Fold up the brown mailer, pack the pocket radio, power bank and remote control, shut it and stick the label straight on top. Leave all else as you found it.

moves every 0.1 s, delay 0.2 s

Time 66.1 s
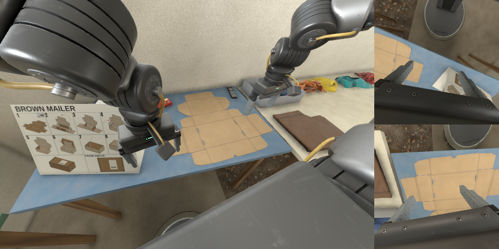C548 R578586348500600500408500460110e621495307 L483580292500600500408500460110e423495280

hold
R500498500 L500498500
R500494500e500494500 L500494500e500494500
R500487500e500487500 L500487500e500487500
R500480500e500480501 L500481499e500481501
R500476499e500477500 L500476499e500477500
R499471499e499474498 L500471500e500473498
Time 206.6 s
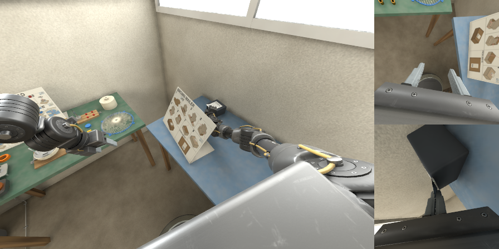C548 R549658443508521597471594482000e578613331 L419616321509592539593479528060e366535260

R500475499
R499473499
R499471499e518485505
R498468499
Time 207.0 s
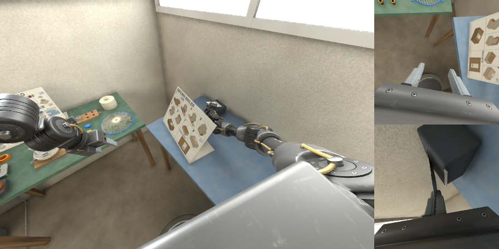C548 R548649443509521597471594482000e585609332 L419615321509592539593479528060e366535260

R499459500
R499454500
R500466500
hold
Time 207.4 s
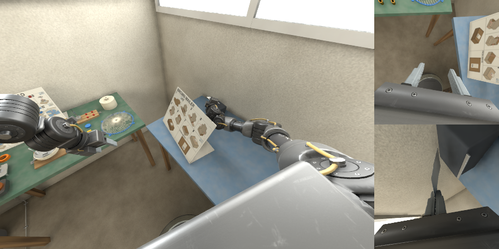C548 R548638442508521597471594482000e590604333 L419616321509592539593479528060e366535260

R500499500
hold
hold
hold
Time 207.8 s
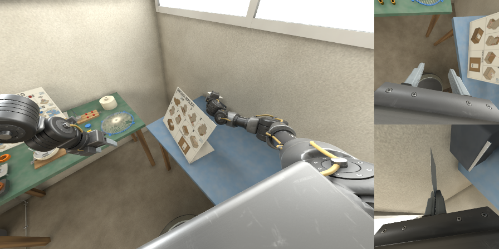C548 R548629442508521597471594482000e594601334 L419616321509592539593479528060e366535260

hold
R501500499
hold
hold
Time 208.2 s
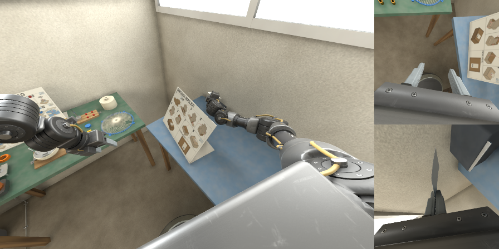C548 R548629442508521597471594482000e594601334 L419616321509592539593479528060e366535260

hold
B500500499
B500500490
B500500476
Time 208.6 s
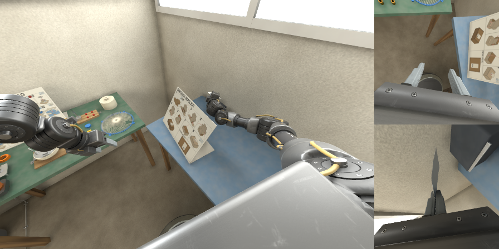C548 R548629442508521597471594482000e594601334 L419616321509592539593479528060e366535260

R502500500 B500500466
R504501500 L503500501 B500500470
B500500484
R498500500 L499500499 B499500491
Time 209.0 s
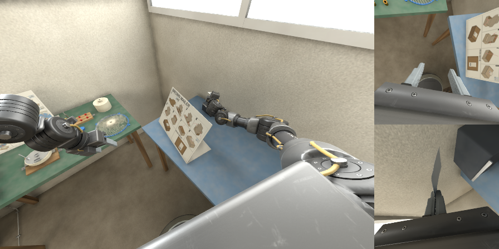C548 R548629442509521597471594482000e594601334 L419616321509592539593479528060e366535260

R495498499 B497500488
B494500476
R502499499 L502499500 B491500465
R506501500 B489500456
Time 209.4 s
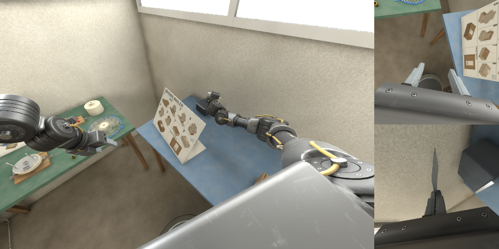C548 R548629442508521597471594482000e596601333 L419616321509592539593479529060e367535261

B488501448
R502500499 B486501440
L499500500 B484501433
B483501429
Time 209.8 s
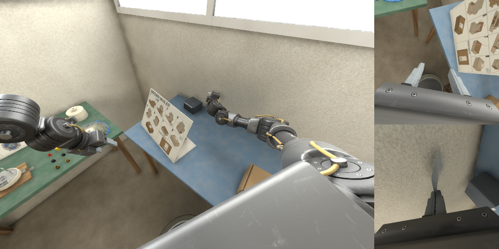C548 R548630442509521597471594482000e594601334 L419616321509592539594479528060e365535260

R501499499 B482501424
R502500500 B481501418
L501500500 B480502415
R502499499 B480502413
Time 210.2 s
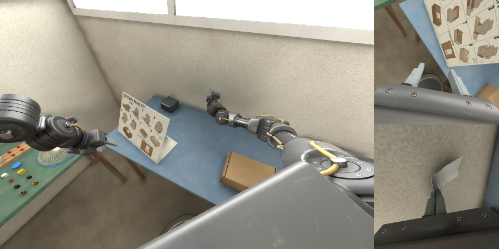C548 R549629442508521597471594482000e595601334 L419616322509592539593479528060e366535260

B479502414
R501500501 B480502415
B480502416
B481502419
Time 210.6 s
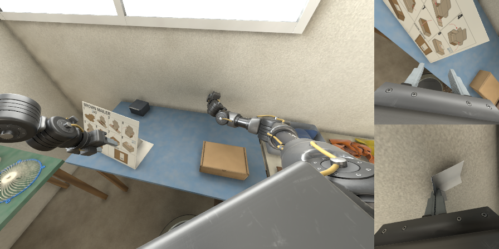C548 R549629442508521597471594482000e599601330 L419616322509592539593479528060e368535263

B481502424
B483501429
B485501435
R498500500 B487501441
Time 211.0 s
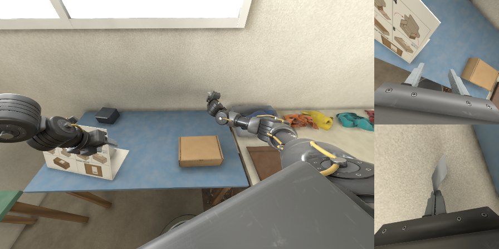C548 R549629442508521597471594482000e595601334 L419616322509592539593479528060e366535260

B488501448
L498500500 B490501456
R499499500 B492501466
L499500499 B494501475
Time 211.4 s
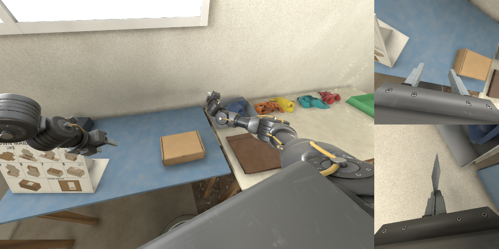C548 R549630442508521597471594482000e596601332 L419616322509592539593479528060e367535262

R497499500 L499500499 B496501484
R497500500 L498500499
hold
hold
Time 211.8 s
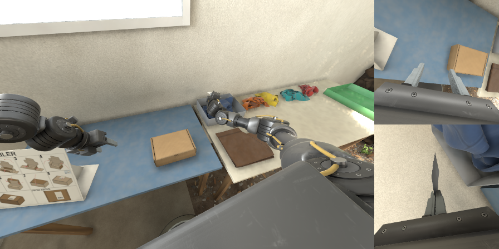C548 R548629442508521597471594482000e594601334 L419615322509592539594479528060e365535260

hold
hold
hold
hold
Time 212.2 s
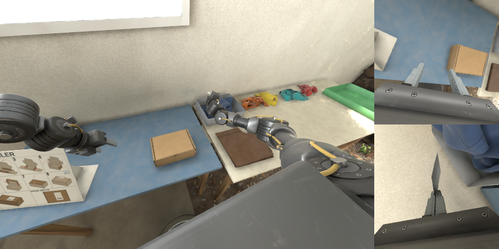C548 R548629442508521597471594482000e594601334 L419616321509592539593479528060e366535260

hold
R485503478500494500500 L514510514499500496485 B500500500
R471505457500487500500 L529520529499501492471
R461509443500482500500 L540527538499502489500
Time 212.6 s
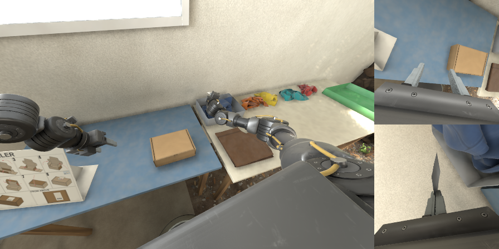C548 R548629442508521597471594482000e595601334 L419616322509592539593479529060e366536261

R462507443501481500500 L540527538499501489465
R460507442501479500500 L539527538499501488500
R459505441501478500500e518499489 L538527538499501488483e525528527
R459505441501476500500e517497491 L538526538499501489500
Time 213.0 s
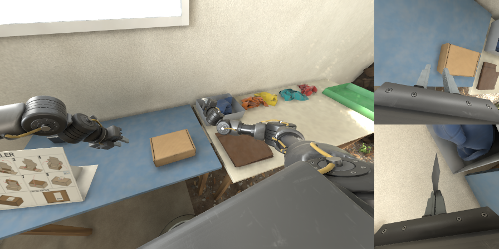C548 R534632420486521597476594476000e604603327 L433626336522590536590467528017e374548273

R458505440500475500500e516497492 L538526538499501489495
R459505440500473500500e515497492 L539526538499501489500
R458505439500472500500e512495495 L536525535499501489500
R458505438500471500500 L524516523500501493500
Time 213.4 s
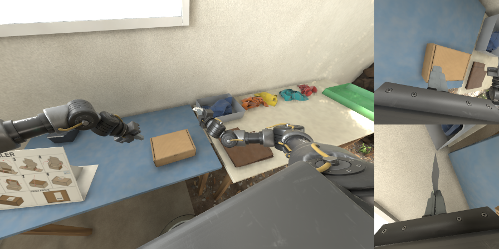C548 R518634397456521587484594470000e610602324 L448636351537587534584454527000e386559283

R458505438500471500500
R459506436500470500500
R459507435500470500500
R461508436499470500500e493497507
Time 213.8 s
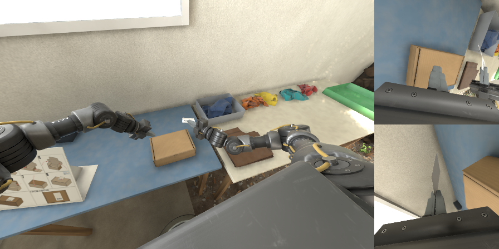C548 R502636373427521565497594467000e612601323 L456642358544584533581447527000e392564287

R464509440499472500500e489498509 L500501501
R476506460499481500500
R489503482
hold
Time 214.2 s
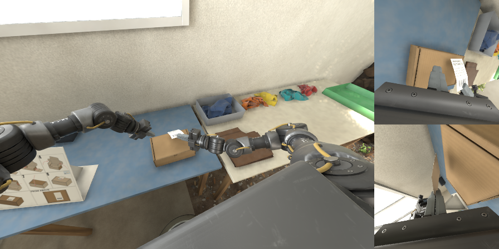C548 R488640350408521534509594467000e609601326 L456642359544584533581447526000e392564287

hold
hold
hold
hold
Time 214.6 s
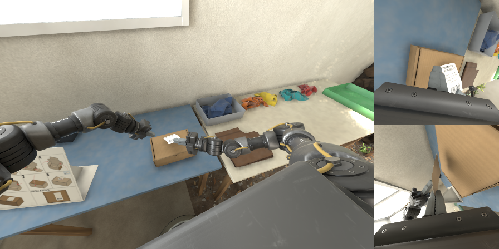C548 R486640348407521530511594467000e609601326 L456642359544584533581447526000e392564287

hold
hold
R499501502501505498500
R498502504502511496500
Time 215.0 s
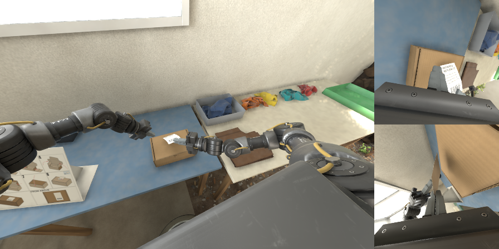C548 R486640348407521530511594467000e609601326 L456642359544584533581447526000e392564287

R497502504502514495500
R499502504501513495500
R499501503501509497500
R500501501
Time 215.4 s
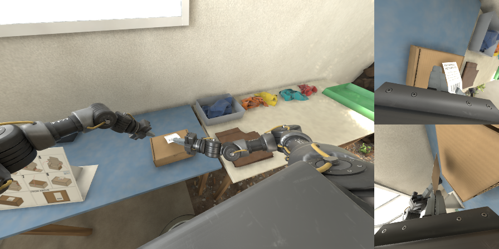C548 R485641349413525543511594468000e606606324 L456642359544584533581447526000e392564287

hold
hold
hold
R501508499
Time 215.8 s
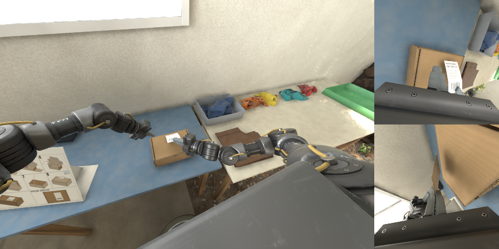C548 R485641350416526548511594468000e605607323 L456642359544584533581447526000e392564287

R501517498
R501520496
R502517496
R501515495
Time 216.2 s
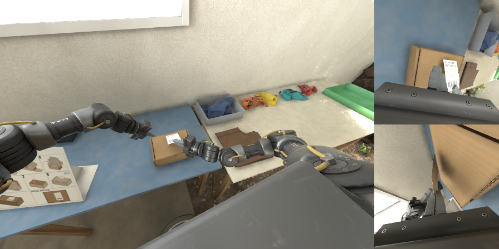C548 R486645349416526548511594468000e605609322 L456642359544584533581447526000e392564287

R501514496 L503500501
R501512496 L518505506
R502512497 L535511512
R502511497 L547515516
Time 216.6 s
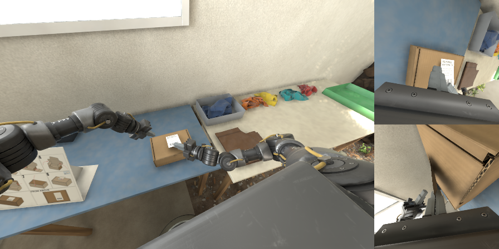C548 R486651348416526548511594468000e604613320 L459643360544583533581447527000e395565288

R501510499 L547515517
L540520514
R499503499 L531526510
L517527506
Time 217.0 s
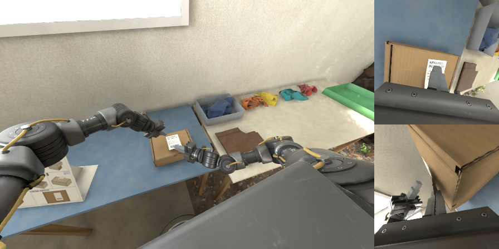C548 R486655347416526548511594468000e603614318 L476649366544584533581447526000e411570295

R500500500500500500510 L506523503
R500499500500500500509 L500514501
Re499498504
hold
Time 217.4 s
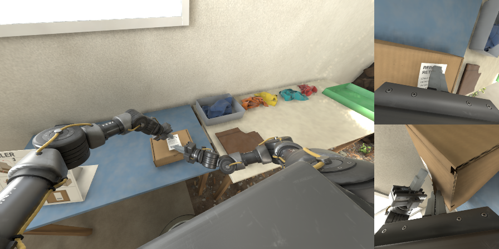C548 R487655347416526548511594468000e603614318 L481657367544584533581447526000e418575296

R502500500
R508498496
R517495491
R528490489
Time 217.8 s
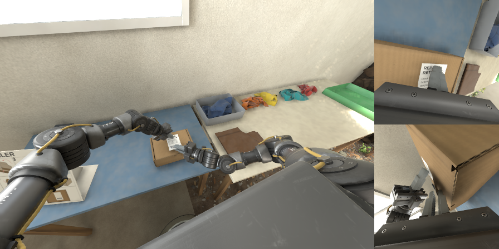C548 R488655346416526548511594468008e604613319 L481657368544583533580447526000e418576296

R537486490
R543483491
R542483492 L500502499
R528489496 L501495494
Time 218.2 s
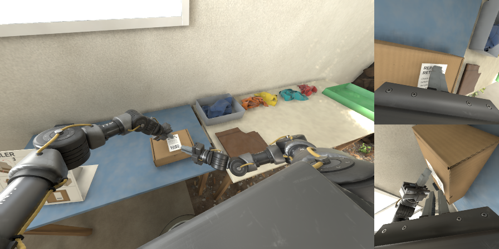C548 R499651343416526548511594468008e612609316 L481657368544583533580447526000e418576296

R512495499 L504488488
L506490479
L507498475
L506510479
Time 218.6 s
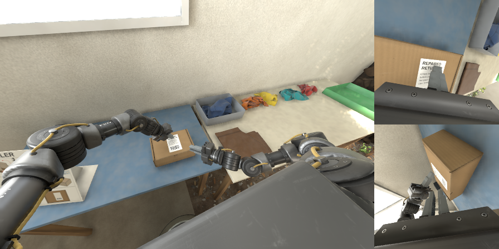C548 R508647341416526548511594468008e623601313 L482654363544584533581447526000e414574295

L504512490
L502502494
L503489490e492491499
L507490480e490493498
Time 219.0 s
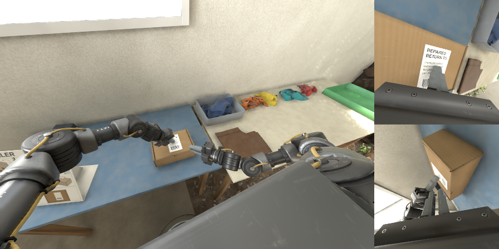C548 R508647341416526548511594468008e623602313 L484657358544584533581447527000e412577294

L508499474e490501496
L507511479e496510496
L502515492
L500512499
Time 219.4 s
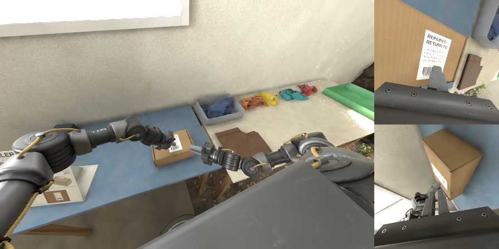C548 R508647341416526548511594468008e623602313 L486656350544584533581447526000e408576293

hold
hold
R515500508500500500510 L499495500499500500519
R531500516500500500521 L497486499499500500530
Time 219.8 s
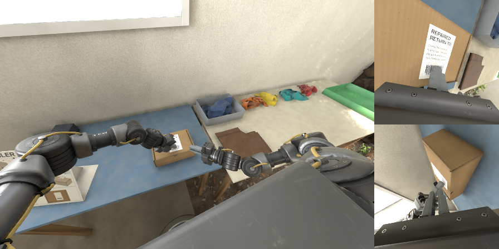C548 R508647341416526548511594468008e623602313 L487658350544583533580447526000e409578292

R541500521 L489477495
R538499518 L479475488
R525499511 L466477483
R510499505 L458480479
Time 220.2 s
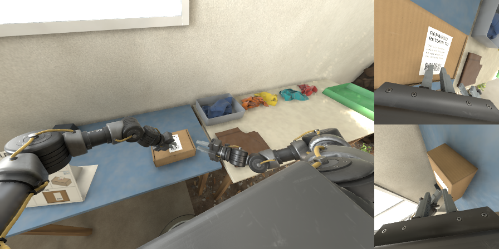C548 R521647347416526548511594468029e630592311 L482651347544583533580447527030e403573291

R500500501 L455482479
L456483479e460483476
L457483479e462483474
L460484479e464483473
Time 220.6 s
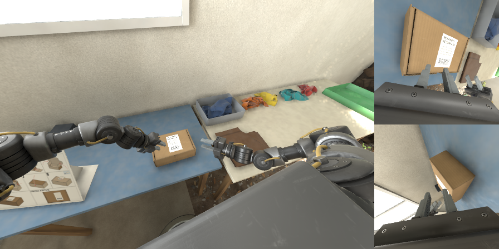C548 R524647349416526548511594468029e632591311 L466643339544583533580447527030e387568282

Re499498503 L473490486e477491481
L489496494
hold
hold
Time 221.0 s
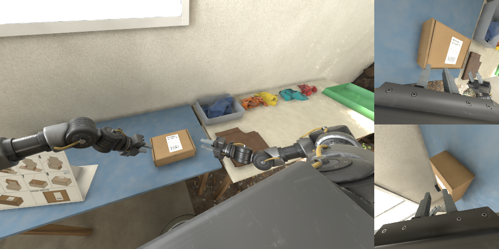C548 R524647349416526548511594468029e632590312 L455639334544583533580447527030e377563275

hold
hold
hold
R499499499 L499500500
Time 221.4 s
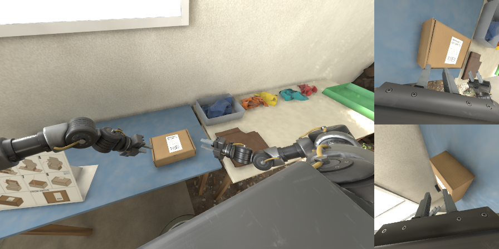C548 R524647349416526548511594468029e631590312 L455639333544583533580447527030e377563275

hold
R500500499
hold
hold
